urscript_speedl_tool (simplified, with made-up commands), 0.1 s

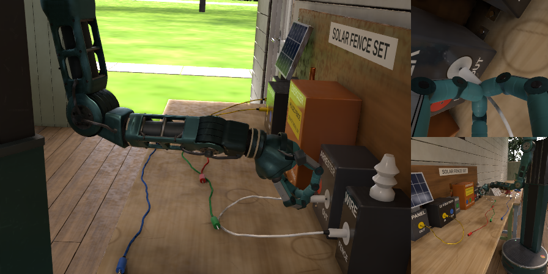R 231 395 813, 66 75 -1, -75 66 2, 0, tips 0 -5 134, 9 5 138, -9 5 138. Base. Camera 469, 1 32 95, 100 -5 0

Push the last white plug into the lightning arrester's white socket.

speedl(in_tool([0.000, -0.019, 0.013, 0.00, 0.00, 0.00]), a=5)
rq_move(239)
set_thumb([0.000, 0.000, 0.000])
set_index([0.000, 0.000, 0.000])
set_middle([0.000, 0.000, 0.000])
set_base([0.000, 0.000, 0.00])
